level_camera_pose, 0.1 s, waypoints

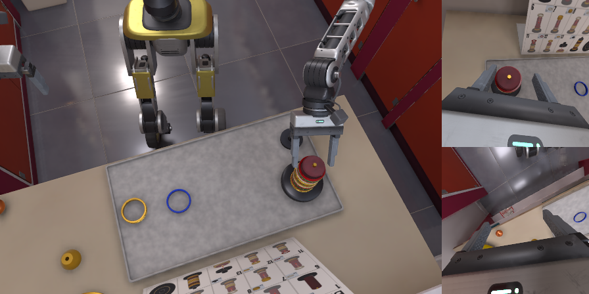R -452 647 417, 0 100 0, 100 0 4, 110. L 228 746 284, 3 70 -71, -100 0 -4, 76. Base. Camera 1738, 1 92 39, 100 -1 0
R387662354500600500600500504110 L557687321503570429400500496076 B500500500

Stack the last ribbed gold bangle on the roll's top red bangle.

L537685317492571430401500511076
